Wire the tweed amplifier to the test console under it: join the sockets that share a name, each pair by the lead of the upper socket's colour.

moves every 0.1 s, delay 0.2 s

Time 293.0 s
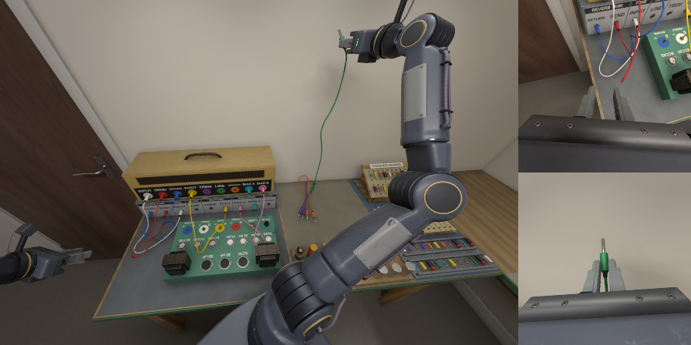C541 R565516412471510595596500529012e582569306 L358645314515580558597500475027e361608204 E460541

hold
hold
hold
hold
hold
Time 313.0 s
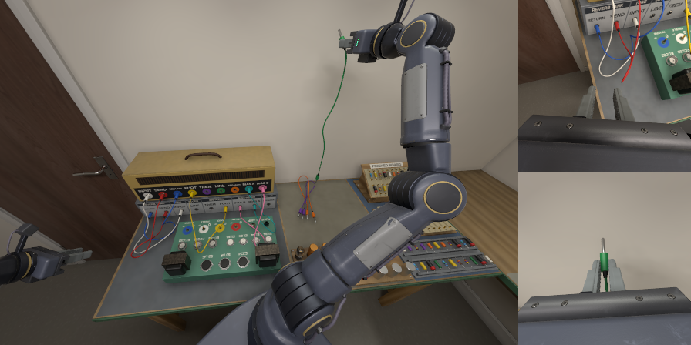C541 R565516412471510595596500529012e582569306 L358645314515580558597500475027e361608204 E460541

hold
hold
hold
hold
hold
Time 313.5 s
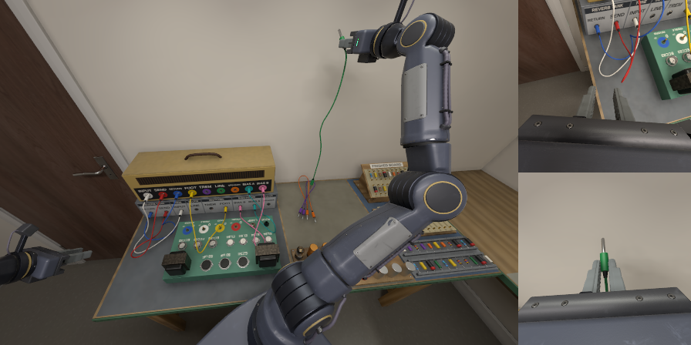C541 R565516412471510595596500529012e582569306 L358645314515580558597500475027e361608204 E460541

hold
hold
hold
hold
hold
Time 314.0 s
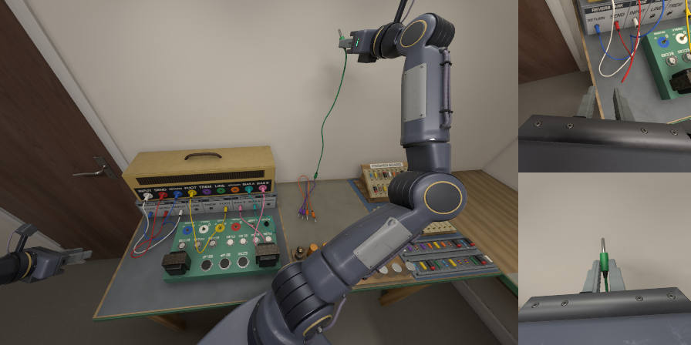C541 R565516412471510595596500529012e582569306 L358645314515580558597500475027e361608204 E460541

hold
hold
hold
hold
hold
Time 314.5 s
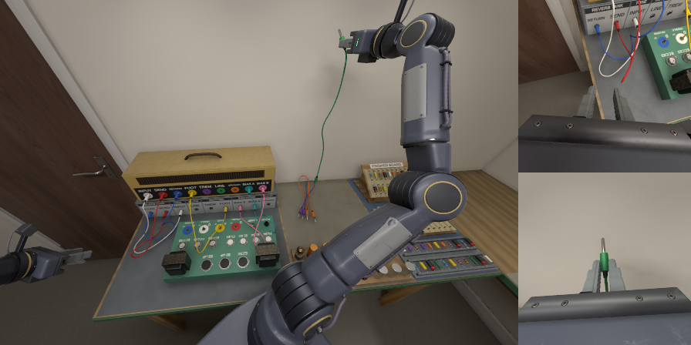C541 R565516412471510595596500529012e582569306 L358645314515580558597500475027e361608204 E460541

hold
hold
hold
hold
hold
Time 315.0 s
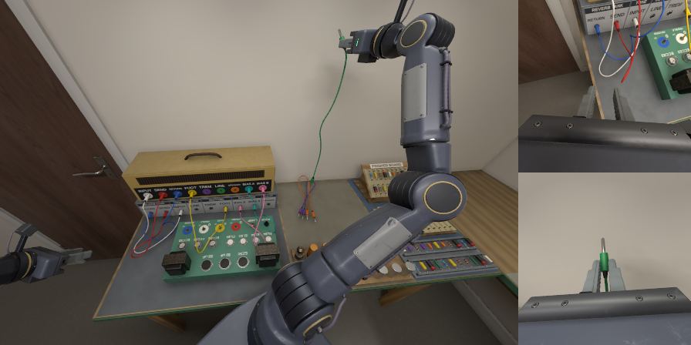C541 R565516412471510595596500529012e582569306 L358645314515580558597500475027e361608204 E460541

hold
hold
hold
hold
hold
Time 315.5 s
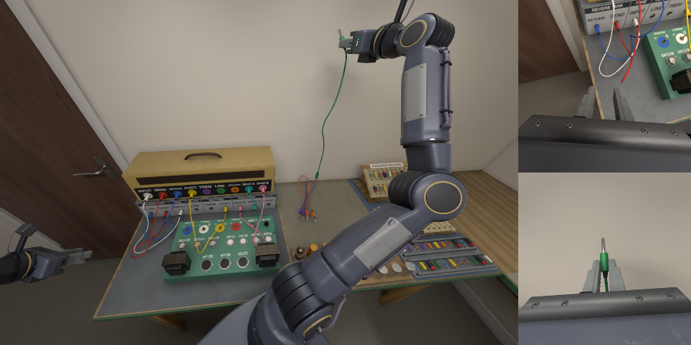C541 R565516412471510595596500529012e582569306 L358645314515580558597500475027e361608204 E460541

hold
hold
hold
hold
hold
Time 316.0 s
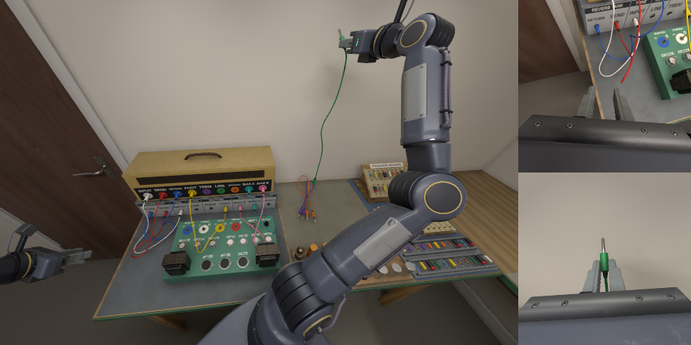C541 R565516412471510595596500529012e582569306 L358645314515580558597500475027e361608204 E460541

hold
hold
hold
hold
hold
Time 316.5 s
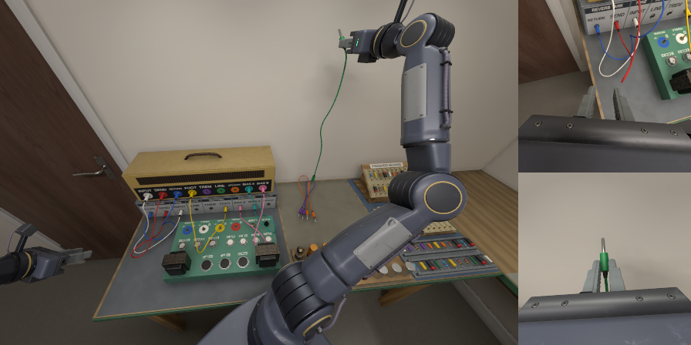C541 R565516412471510595596500529012e582569306 L358645314515580558597500475027e361608204 E460541

hold
hold
hold
hold
hold
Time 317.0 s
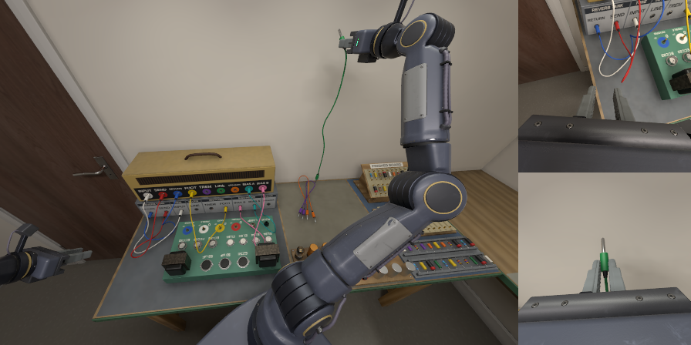C541 R565516412471510595596500529012e582569306 L358645314515580558597500475027e361608204 E460541

hold
hold
hold
hold
hold
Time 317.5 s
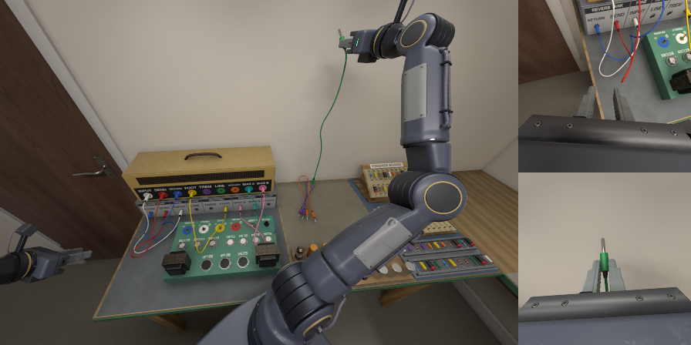C541 R565516412471510595596500529012e582569306 L358645314515580558597500475027e361608204 E460541

hold
hold
hold
hold
hold
